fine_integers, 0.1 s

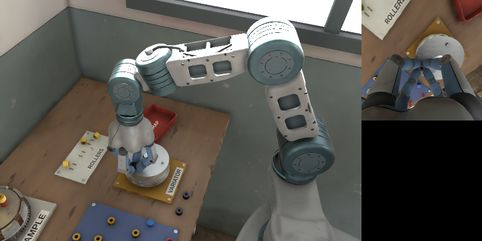R 486 26 86, 0 0 -100, -97 -23 0, 16, tips 0 -17 156, 17 0 156, 0 18 156, -18 0 156. Camera 130 449 764, 34 -64 -69, -86 -52 5
48580,2637,8643,-24654,19459,27,1593,0,-1728,15587,1740,0,15628,0,1765,15638,-1752,0,15628

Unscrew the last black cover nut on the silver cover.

48585,2638,8886,-21595,22805,26,1557,0,-1638,15537,1741,0,15559,0,1763,15568,-1656,0,15569
